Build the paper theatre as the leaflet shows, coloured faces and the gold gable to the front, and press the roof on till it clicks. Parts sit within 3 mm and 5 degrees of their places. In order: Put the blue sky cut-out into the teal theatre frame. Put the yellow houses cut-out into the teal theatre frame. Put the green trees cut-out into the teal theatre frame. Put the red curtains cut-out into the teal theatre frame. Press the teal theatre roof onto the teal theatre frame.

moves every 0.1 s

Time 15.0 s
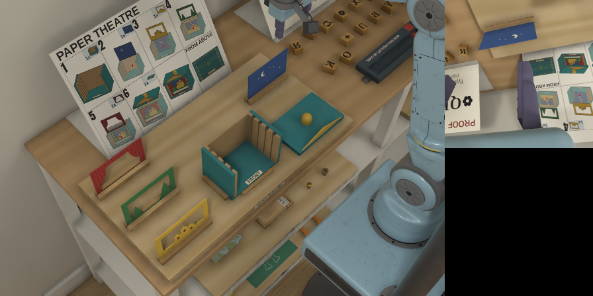C556 R530722474500600500427500431072e584648418

R500500500500500500489
R499503503500502500500
R499508509500504500474
R498514515500512500500
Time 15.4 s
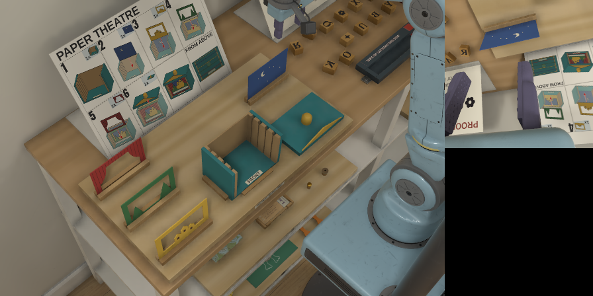C556 R529723476500600500425500433053e583649420

R497518518500524500500
R496518518500532500500
R497516516500534500500
R498515516501534500500
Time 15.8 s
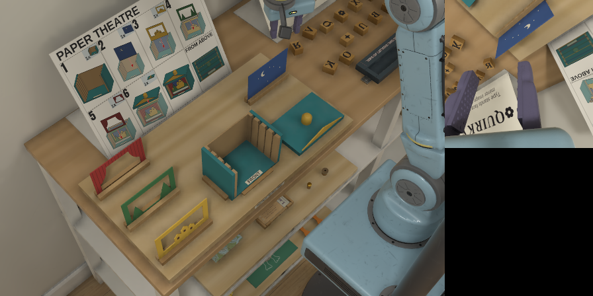C556 R528731483500600500404500471044e578651426

R497514515501534500500
R497515515500533500500
R498515515500534500500
R498515516500534500500
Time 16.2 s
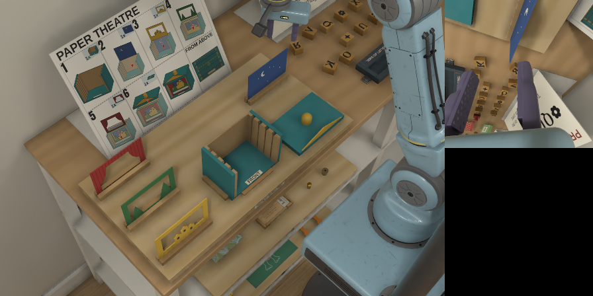C556 R527738491500600500404500529044e572654430

R497514515500534500500
R497516517500532500500
R497518518500530500500
R497517517500522500500
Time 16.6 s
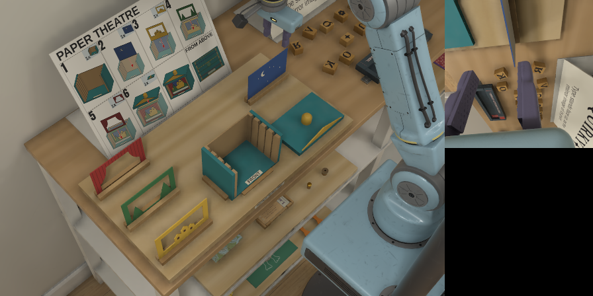C556 R526745499500600500428501569044e565659435

R498512512500510500500
R499507507501504500500
hold
R500500500
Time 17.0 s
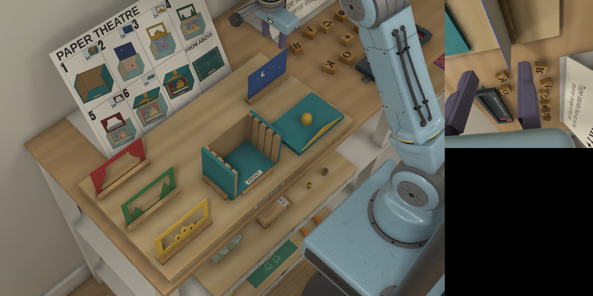C556 R525748501500600500432500574044e562661438

hold
R500500500500499500496
R501504499
R504511497500500500487
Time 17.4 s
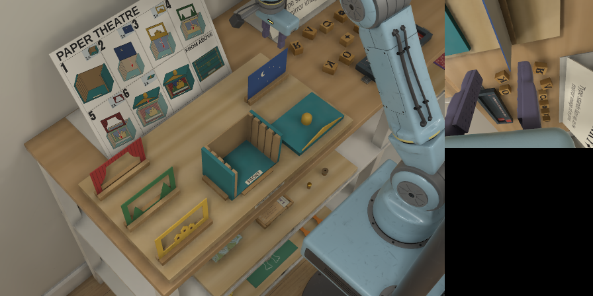C556 R526749501500600500432500573038e562661438

R506521495
R509529492499500500492
R509530492
R508525493
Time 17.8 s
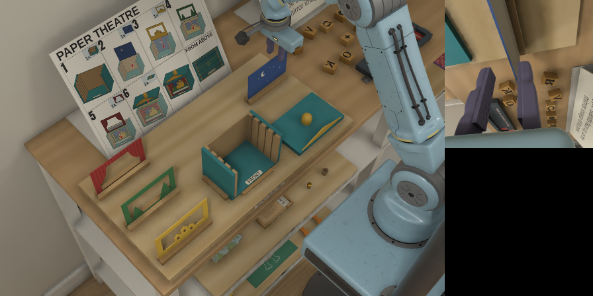C556 R529761498500600500432501573026e561663440

R505518495
R503511497500499501474
R502506498
R502502498500500500500
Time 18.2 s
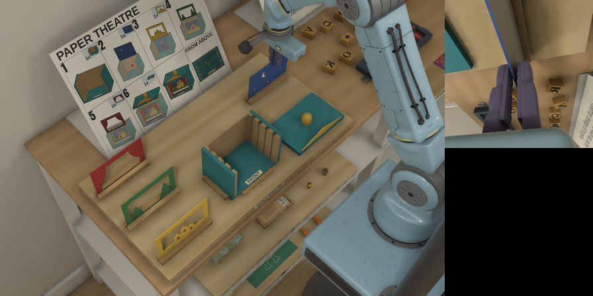C556 R531765496499600500431500573001e561663441

hold
R500500500
hold
hold
R500494500
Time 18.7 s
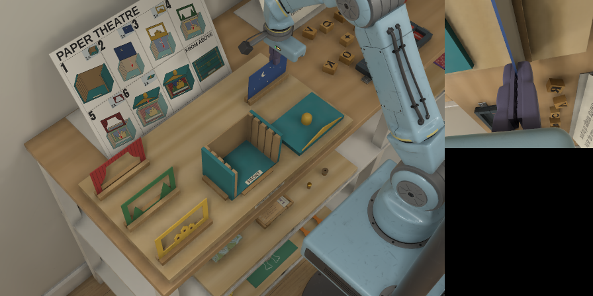C556 R531765496500600500431500573001e561663441

R500487500
R500476499
R499465497
R496457490
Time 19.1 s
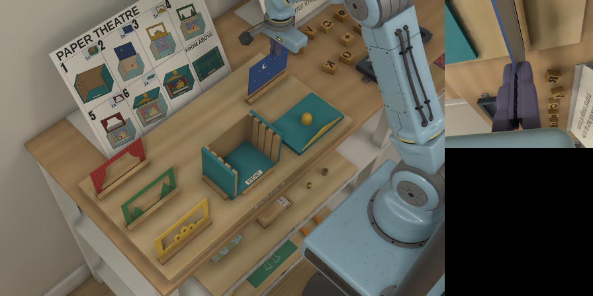C556 R531755496500600500431500573001e564660437

R492455481
R488461470499500501500
R484468461
R481478455498500501500
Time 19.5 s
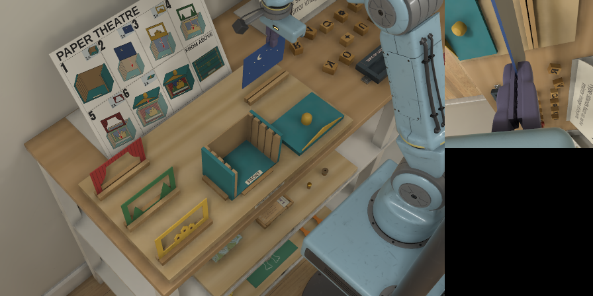C556 R526738483498600499431500573001e571653425

R479485452498500502500
R479491450498500502500
R480495450498500502500
R480499452
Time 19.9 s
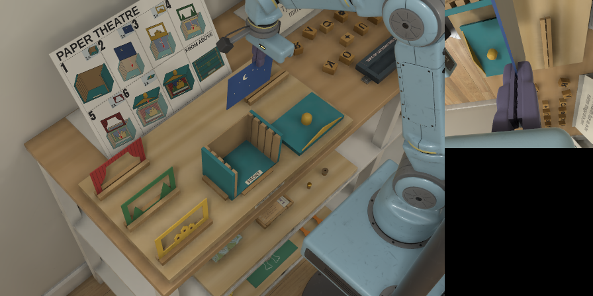C556 R516733462496600496432500573001e575650416

R480500452499500501500
R484501460499500501500
R487500468
R491500479
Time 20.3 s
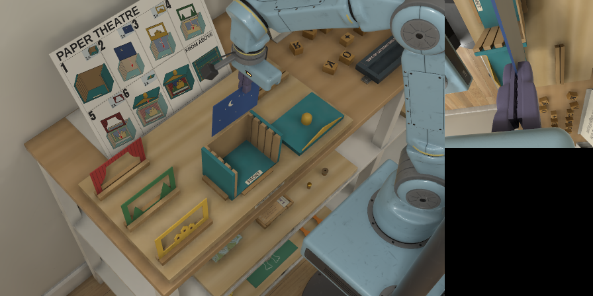C556 R509733444495600496432500573001e576649411

R494500486
hold
R500500499
hold
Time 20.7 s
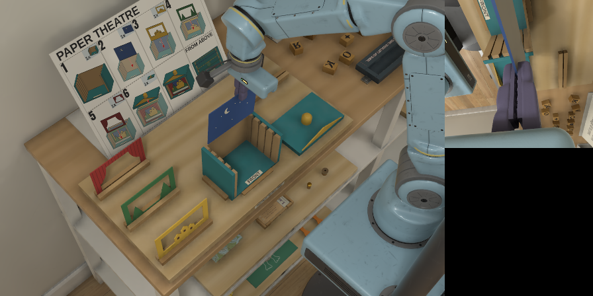C556 R508734441495600495431500573001e576649410

R500500500
R500501500
R501505499
R501509499499499500500
R501509500
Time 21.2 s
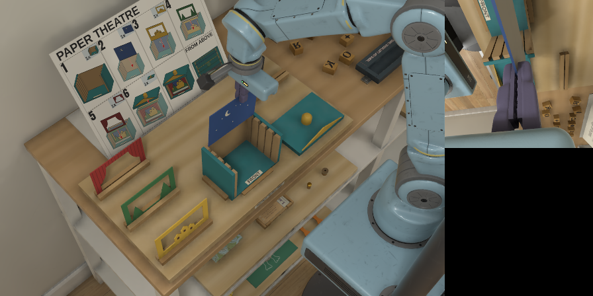C556 R508736440495600495431500572001e575649410

R501508501
R502506501
R502504502
R501502501501500500500
